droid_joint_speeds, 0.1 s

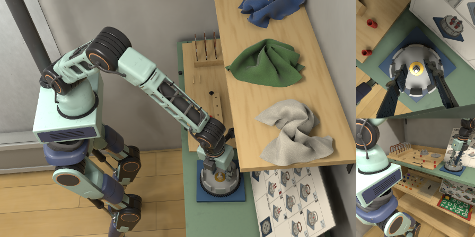R joints 44 44 11 92 3 44 88, 499 -279 910, 11 14 -98, 81 -59 1, 46. Torso joints 398. Base. Camera 412 -1011 2109, -2 63 -77, 99 -8 -9

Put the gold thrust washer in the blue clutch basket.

[0.00, -0.11, 0.00, 0.00, 0.02, 0.10, 0.01, 0.67, 0.001, 0.000, 0.000, 0.00]
